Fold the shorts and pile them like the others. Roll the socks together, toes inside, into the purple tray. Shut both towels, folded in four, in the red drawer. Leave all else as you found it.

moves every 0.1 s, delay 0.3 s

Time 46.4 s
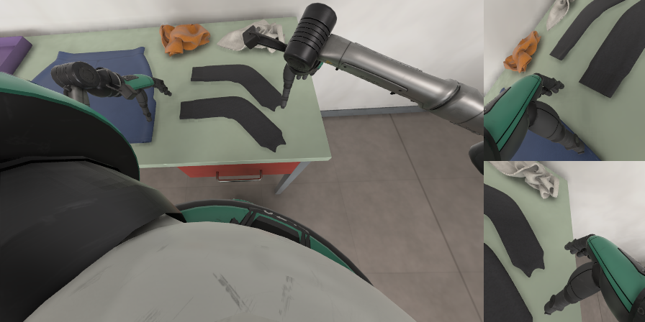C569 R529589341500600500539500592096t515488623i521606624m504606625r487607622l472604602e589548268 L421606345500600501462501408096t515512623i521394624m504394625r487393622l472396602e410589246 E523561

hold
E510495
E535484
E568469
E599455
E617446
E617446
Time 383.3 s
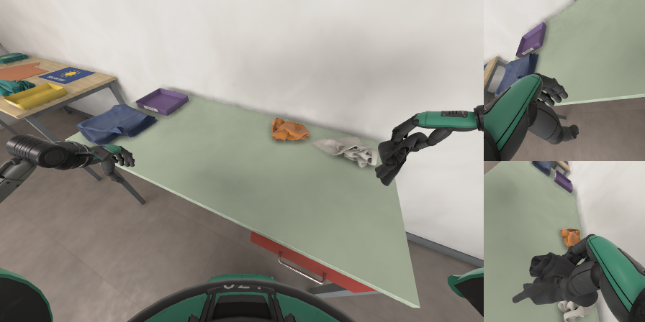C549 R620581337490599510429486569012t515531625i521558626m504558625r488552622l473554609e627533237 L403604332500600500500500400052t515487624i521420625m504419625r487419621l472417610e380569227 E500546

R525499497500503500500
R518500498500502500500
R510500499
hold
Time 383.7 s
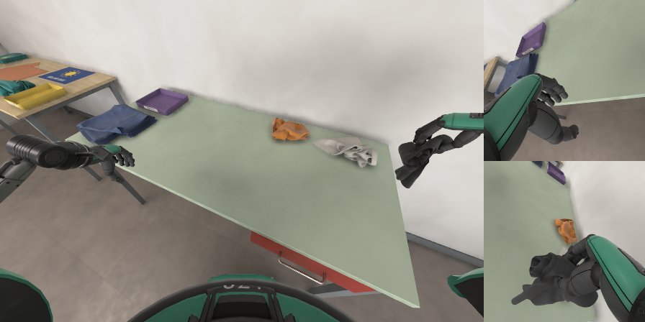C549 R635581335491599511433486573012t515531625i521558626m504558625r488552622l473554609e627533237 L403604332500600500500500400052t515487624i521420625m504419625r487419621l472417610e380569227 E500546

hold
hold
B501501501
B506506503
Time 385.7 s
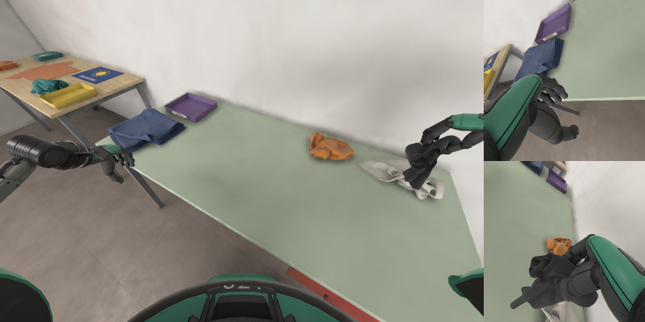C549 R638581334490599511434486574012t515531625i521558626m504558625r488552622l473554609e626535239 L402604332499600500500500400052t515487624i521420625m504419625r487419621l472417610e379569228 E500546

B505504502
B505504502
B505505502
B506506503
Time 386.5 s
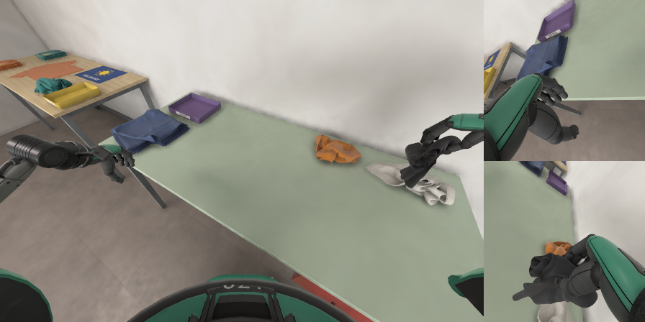C549 R638581334491599511434486574012t515531625i521558626m504558625r488552622l473554609e627535238 L403604332500600500500500400052t515487624i521420625m504419625r487419621l472417610e380569227 E500546

B507507504
B508508503
B508508503
B508508504
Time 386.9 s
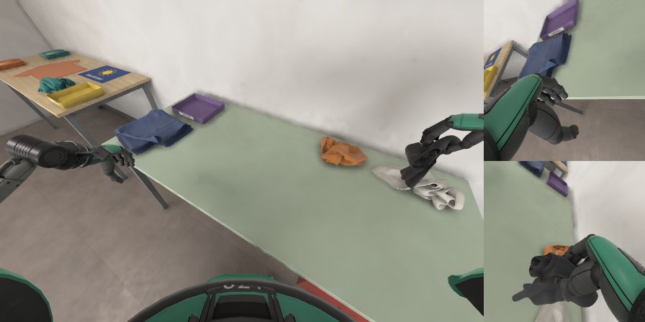C549 R638581334491599511434486574012t515531625i521558626m504558625r488552622l473554609e627534238 L403604332500600500500500400052t515487624i521420625m504419625r487419621l472417610e380569227 E500546

B508508504
B508508504
B507508503
B507508503
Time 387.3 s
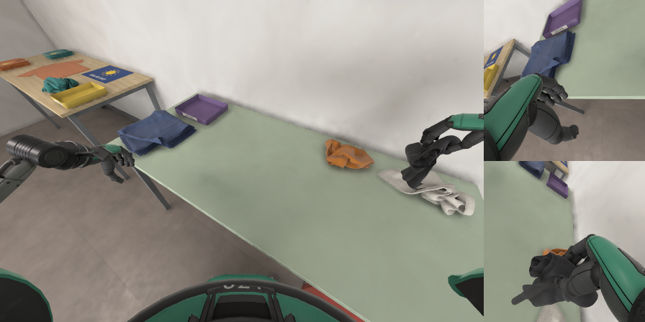C549 R638581334491599511434486574012t515531625i521558626m504558625r488552622l473554609e627534238 L403604332500600500500500400052t515487624i521420625m504419625r487419621l472417610e380569227 E500546

B507507503
B507507504
B506507503
B506506503
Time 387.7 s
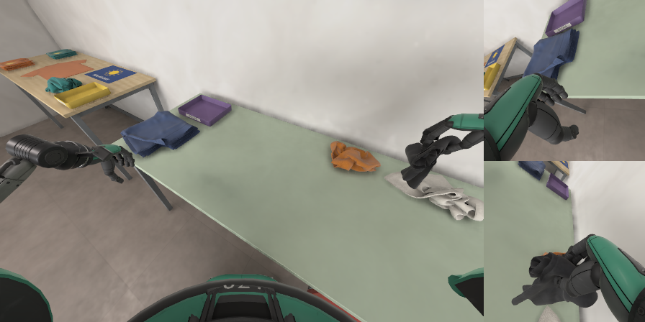C549 R638581334491599511434486574012t515531625i521558626m504558625r488552622l473554609e627534238 L403604332500600500500500400052t515487624i521420625m504419625r487419621l472417610e379569227 E500546

B506505503
B505505502
B504505502
B504504502
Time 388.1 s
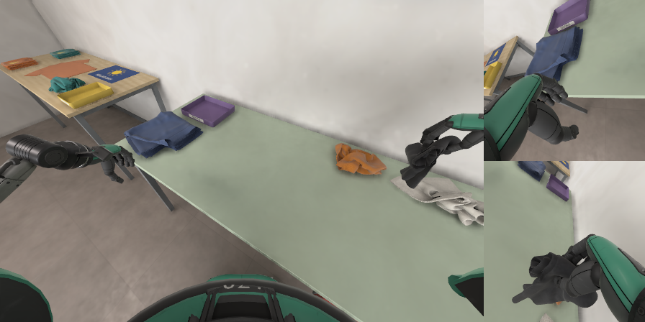C549 R638581334491599511434486574012t515531625i521558626m504558625r488552622l473554609e627534238 L403604332500600500500500400052t515487624i521420625m504419625r487419621l472417610e380569227 E500546

B503503502
B502503501
B502502501
hold
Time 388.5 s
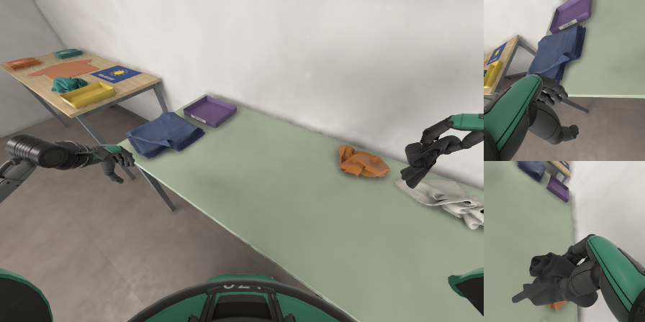C549 R638581334491599511434486574012t515531625i521558626m504558625r488552622l473554609e627535238 L403604332500600500500500400052t515487624i521420625m504419625r487419621l472417610e380569227 E500546

hold
hold
hold
hold
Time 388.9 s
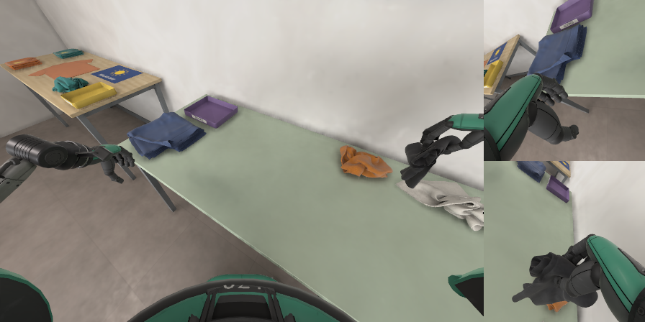C549 R638581334491599511434486574012t515531625i521558626m504558625r488552622l473554609e627534238 L403604332500600500500500400052t515487624i521420625m504419625r487419621l472417610e380569227 E500546

hold
hold
hold
hold
hold
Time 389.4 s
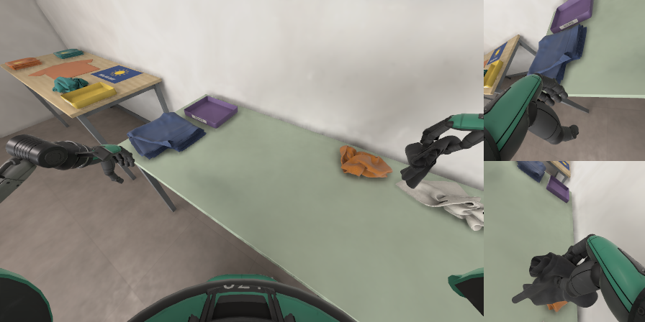C549 R638581334491599511434486574012t515531625i521558626m504558625r488552622l473554609e627535239 L403604332500600500500500400052t515487624i521420625m504419625r487419621l472417610e380569227 E500546

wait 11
R500500500
R500504500e500504500 L500504500e502507500
R500512500e500510501 L500512500e504518501
R500521500e500517501 L500521500e505528501
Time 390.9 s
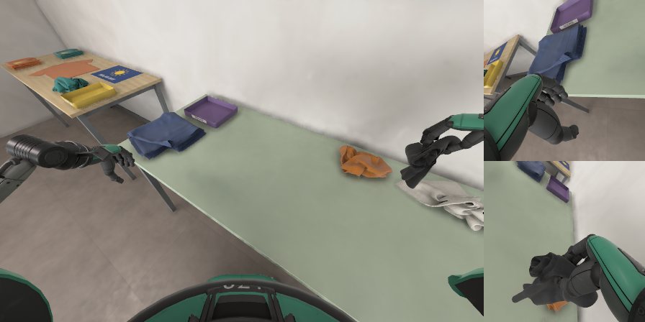C549 R638581334491599511434486574012t515531625i521558626m504558625r488552622l473554609e627534238 L403604332500600500500500400052t515487624i521420625m504419625r487419621l472417610e380569227 E500546

R500526501e500520501 L500526500499500500500e506533501
R500528501499500500500e500519501 L500528500e506533501
R500523500e500516501 L500523501e505529501
R500520499e500513500 L500520500e504526501
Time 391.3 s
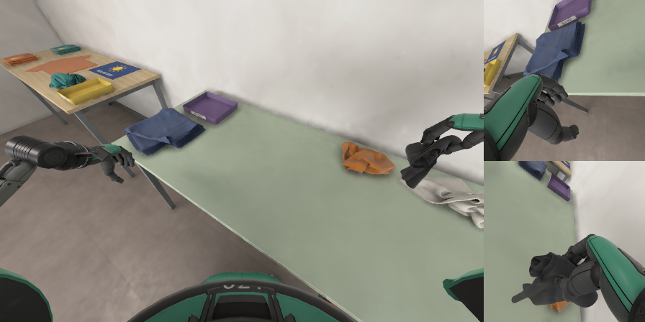C550 R638582333491599510434486574012t515531625i521558626m504558625r488552622l473554609e627532237 L403605330500600500500500400052t515487624i521420625m504419625r487419621l472417610e381570226 E500546

R500519499e500512500 L500519500e503526501
R500520500e500513500 L500520500e504528500
R500517500e500513500 L500517500e504528501
R500510500501500500500e500510498 L500510500501500500500e504525502
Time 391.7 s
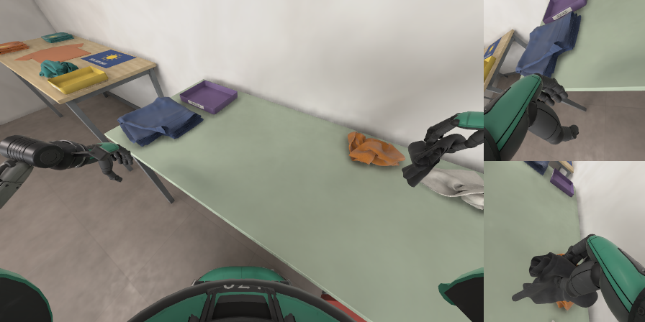C551 R638582330491599510434487574012t515531625i521558626m504558625r488552622l473554609e627530234 L403605327500600499500499400052t515487624i521420625m504419625r487419621l472417610e383572222 E500546

R500501499e500505498 L500502500e503514501
Le502504501
hold
hold
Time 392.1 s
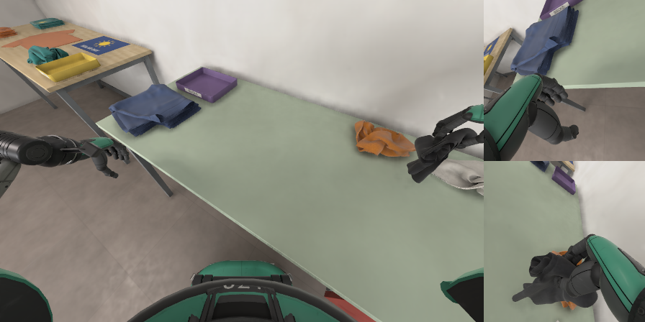C553 R638579326491599510434486574012t515531625i521558626m504558625r488552622l473554609e627526231 L402602324500600500500500400052t515487624i521420625m504419625r487419621l472417610e385575219 E500546

L500501500
hold
hold
hold
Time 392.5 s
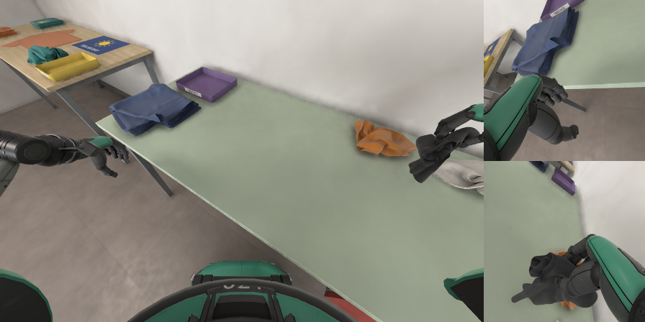C553 R638578326491599511434486573012t515531625i521558626m504558625r488552622l473554609e627525231 L403601324500600500500500400052t515487624i521420625m504419625r487419621l472417610e385575220 E500546

hold
hold
hold
hold
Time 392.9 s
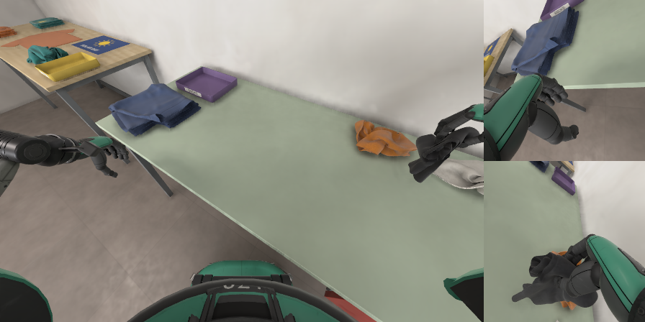C553 R638578326491599511434486573012t515531625i521558626m504558625r488552622l473554609e627526231 L403601324500600500500500400052t515487624i521420625m504419625r487419621l472417610e385575220 E500546

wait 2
B501501502
B505508509
B511520522
B518532536
B523542548
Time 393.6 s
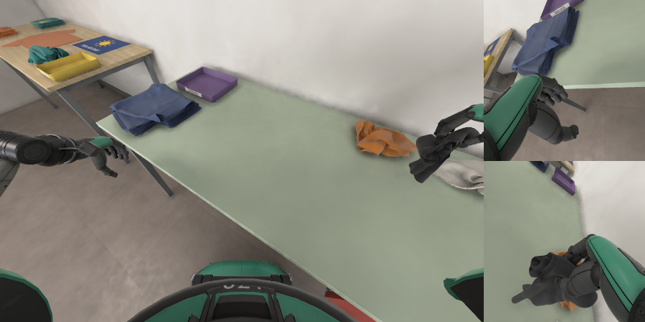C553 R638579326491599511434486573012t515531625i521558626m504558625r488552622l473554609e627526230 L402601324499600500500500400052t515487624i521420625m504419625r487419621l472417610e385575220 E500546

B527550556
B529555562
B529556563
B528554561
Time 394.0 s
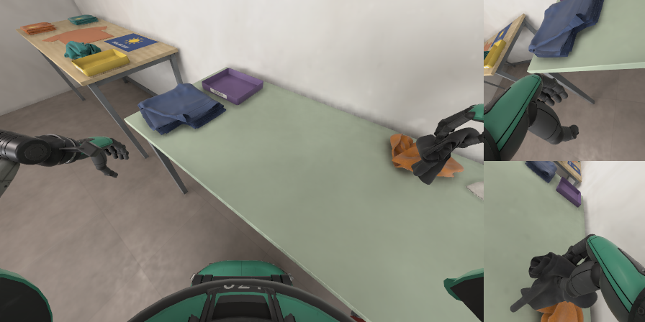C553 R638579326491599511434486573012t515531625i521558626m504558625r488552622l473554609e629526226 L402601324499600500500500400052t515487624i521420625m504419625r487419621l472417610e388575220 E500546

B526548554
B522539545
B516528533
B509516519
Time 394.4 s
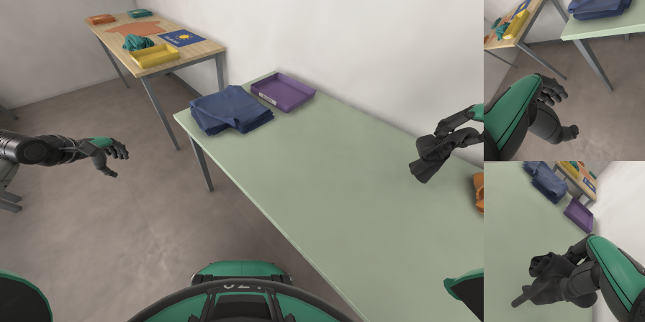C553 R638578326491599510434486573012t516531625i521558626m504558625r488552622l473554609e630526226 L403601324500600500500500400052t515487624i521420625m504419625r487419621l472417610e388575220 E500546

B504506506
B504503500
B509505499
B515508500
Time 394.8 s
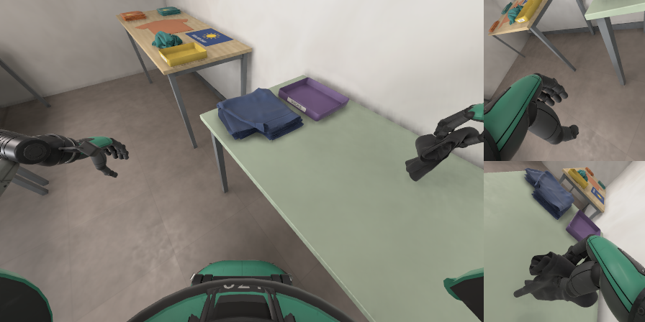C554 R639578326491599510433487573012t516531625i521558626m504558625r488552622l473554609e628526230 L403602324500600500500500400052t515487624i521420625m504419625r487419621l472417610e387575219 E500546

B520511500
B524514500
B528516500
B531517500
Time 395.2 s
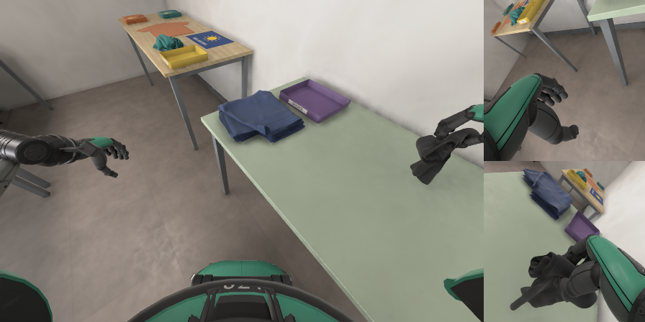C553 R638579326491599511434486574012t516531625i521558626m504558625r488552622l473554609e627526230 L402601324499600500500500400052t515487624i521420625m504419625r487419621l472417610e386575219 E500546

B535519500
B539522500
B542524500
B544525500
